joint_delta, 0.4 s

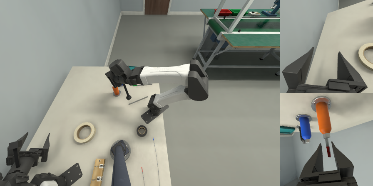R joints 32 -34 145 12 107 11, 336 -180 123, 83 17 -53, -20 98 0, 31. L joints -35 -78 170 35 43 117, 270 262 129, 86 -29 -42, -48 -71 -51, 75. Camera -104 -44 634, 45 -35 -83, -61 -79 0

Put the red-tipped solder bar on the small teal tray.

R502500500495495503469
